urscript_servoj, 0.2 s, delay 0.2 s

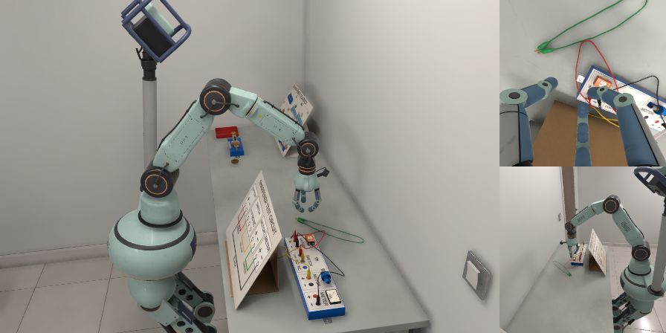R joints 12 24 95 2 54 81, 491 -107 148, -1 0 -100, -7 -100 0, 41, tips 0 -51 147, 15 9 147, -15 9 147. Torso joints 279. Base. Camera 150 -1453 1054, 9 88 -47, 99 -13 -4
servoj([0.2119, 0.4223, 1.6545, 0.0310, 0.9462, 1.4140])
rq_move(182)
set_thumb([0.000, -0.051, 0.147])
set_index([0.015, 0.009, 0.147])
set_middle([-0.015, 0.009, 0.147])
set_torso([0.279])
set_base([0.000, 0.000, 0.0000])

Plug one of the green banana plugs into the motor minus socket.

servoj([0.1168, 0.4534, 1.6621, 0.0227, 0.9031, 1.2172])
set_thumb([0.000, -0.051, 0.146])
set_index([0.014, 0.008, 0.147])
set_middle([-0.014, 0.008, 0.147])
set_base([0.000, 0.000, 0.0001])
